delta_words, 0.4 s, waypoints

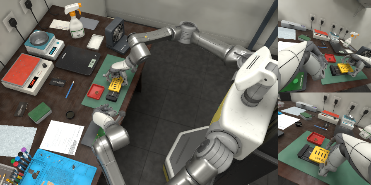R -105 1070 725, -9 95 -31, -95 0 30, 34, tips 14 16 126, 16 85 127, 7 49 68, -11 46 60. L -132 993 546, 19 57 80, 97 0 -23, 0, tips 23 -48 87, 19 -52 135, 6 -47 80, -11 -44 71. Camera 1109, 1 85 53, 100 -1 0

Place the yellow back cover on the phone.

R left 8 down 10 near 26 tipaway 3 close 15t499516497i503484497m500500500r500499500 L right 0t500500500i500499500m500500500r500500501
